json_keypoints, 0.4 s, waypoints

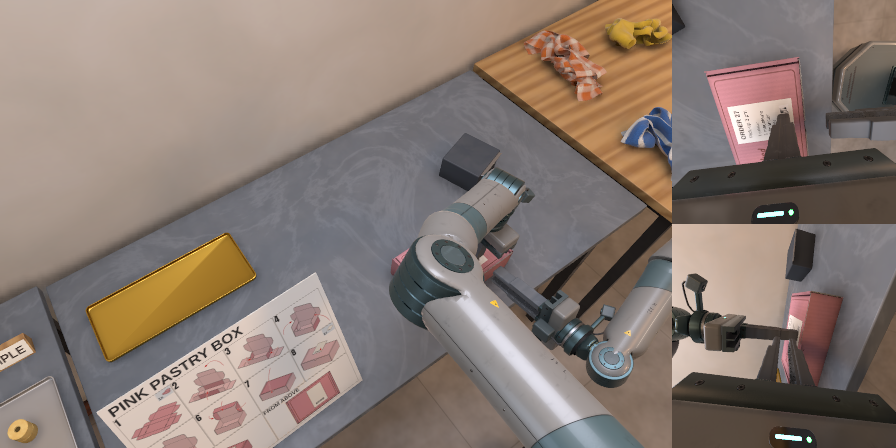R 576 6 116, 98 14 -17, -17 -3 -98, 16. L 650 18 81, 0 0 -100, -99 -15 0, 0. Base. Camera 296 528 1057, 50 -24 -83, -46 -89 -2
{"right": {"points": [458.6, -10.6, 136.4, 578.7, 6.6, 133.4, 572.5, 5.6, 97.9]}, "left": {"points": [650.4, 17.8, 201.4, 640.6, 16.2, 81.4, 660.4, 19.3, 81.4]}, "base": [0.0, 0.0, 0.000]}

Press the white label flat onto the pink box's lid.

{"right": {"points": [462.4, -33.3, 155.3, 585.4, -15.8, 168.9, 573.5, -17.7, 100.2]}, "left": {"points": [649.1, 25.9, 240.1, 619.4, 21.4, 120.1, 678.7, 30.4, 120.1]}}
